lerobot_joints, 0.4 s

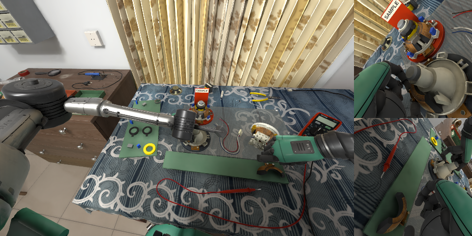R joints 104 72 -112 115 119 -45 -80, 437 -184 37, 20 7 -98, -17 99 3, 23, tips 17 21 106, 17 73 107, 6 44 74, -10 40 66, -22 40 59. L joints 91 44 -100 124 35 -91 91, 474 126 35, 0 18 -98, -99 -17 -3, 11, tips 18 -29 106, 18 -65 107, 6 -45 63, -10 -43 56, -22 -41 51. Torso joints 180. Base. Head 18 36. Camera 172 27 473, 63 25 -73, 30 -95 -6
{"right_j1.pos": 104.3, "right_j2.pos": 71.9, "right_j3.pos": -112.2, "right_j4.pos": 114.6, "right_j5.pos": 118.9, "right_j6.pos": -45.2, "right_j7.pos": -80.1, "right_grip.pos": 24, "right_thumb_x.pos": 17.0, "right_thumb_y.pos": 20.9, "right_thumb_z.pos": 106.4, "right_index_x.pos": 16.6, "right_index_y.pos": 73.4, "right_index_z.pos": 107.4, "right_middle_x.pos": 6.3, "right_middle_y.pos": 43.6, "right_middle_z.pos": 74.2, "right_ring_x.pos": -9.9, "right_ring_y.pos": 39.8, "right_ring_z.pos": 66.2, "right_little_x.pos": -21.7, "right_little_y.pos": 39.5, "right_little_z.pos": 59.4, "left_j1.pos": 91.2, "left_j2.pos": 43.9, "left_j3.pos": -100.3, "left_j4.pos": 123.6, "left_j5.pos": 34.9, "left_j6.pos": -91.0, "left_j7.pos": 91.5, "left_grip.pos": 11, "left_thumb_x.pos": 18.0, "left_thumb_y.pos": -29.3, "left_thumb_z.pos": 106.0, "left_index_x.pos": 18.3, "left_index_y.pos": -65.0, "left_index_z.pos": 107.4, "left_middle_x.pos": 6.1, "left_middle_y.pos": -44.7, "left_middle_z.pos": 62.8, "left_ring_x.pos": -10.0, "left_ring_y.pos": -43.1, "left_ring_z.pos": 55.7, "left_little_x.pos": -21.8, "left_little_y.pos": -41.4, "left_little_z.pos": 50.5, "t1.pos": 179.8, "forward.pos": 0.0, "left.pos": 0.0, "turn_left.pos": 0.0, "pan.pos": 18.0, "tilt.pos": 35.9}

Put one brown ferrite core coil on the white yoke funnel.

{"right_j1.pos": 104.3, "right_j2.pos": 71.9, "right_j3.pos": -112.2, "right_j4.pos": 114.6, "right_j5.pos": 118.9, "right_j6.pos": -45.2, "right_j7.pos": -80.1, "right_grip.pos": 23, "right_thumb_x.pos": 17.0, "right_thumb_y.pos": 20.8, "right_thumb_z.pos": 106.4, "right_index_x.pos": 16.6, "right_index_y.pos": 73.4, "right_index_z.pos": 107.4, "right_middle_x.pos": 6.3, "right_middle_y.pos": 43.2, "right_middle_z.pos": 73.6, "right_ring_x.pos": -10.0, "right_ring_y.pos": 39.8, "right_ring_z.pos": 66.2, "right_little_x.pos": -21.5, "right_little_y.pos": 39.6, "right_little_z.pos": 59.5, "left_j1.pos": 90.7, "left_j2.pos": 43.5, "left_j3.pos": -100.5, "left_j4.pos": 123.1, "left_j5.pos": 34.4, "left_j6.pos": -90.7, "left_j7.pos": 91.8, "left_grip.pos": 0, "left_thumb_x.pos": 21.0, "left_thumb_y.pos": -53.3, "left_thumb_z.pos": 93.0, "left_index_x.pos": 22.5, "left_index_y.pos": -40.8, "left_index_z.pos": 92.2, "left_middle_x.pos": 6.1, "left_middle_y.pos": -44.5, "left_middle_z.pos": 63.0, "left_ring_x.pos": -10.2, "left_ring_y.pos": -43.3, "left_ring_z.pos": 55.5, "left_little_x.pos": -21.4, "left_little_y.pos": -41.4, "left_little_z.pos": 50.5, "t1.pos": 179.9, "forward.pos": 0.1, "left.pos": 0.0, "turn_left.pos": 0.0, "pan.pos": 18.0, "tilt.pos": 35.9}
